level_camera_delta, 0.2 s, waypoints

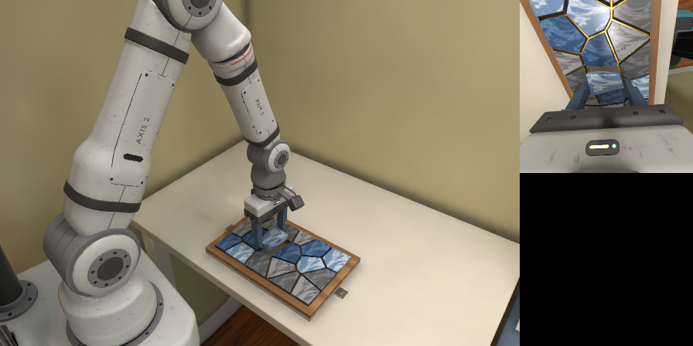R 6 671 715, 0 100 0, -73 0 -68, 65. Camera 729, -1 57 82, 100 3 0

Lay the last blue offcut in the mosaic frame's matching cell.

R502501499500496500490
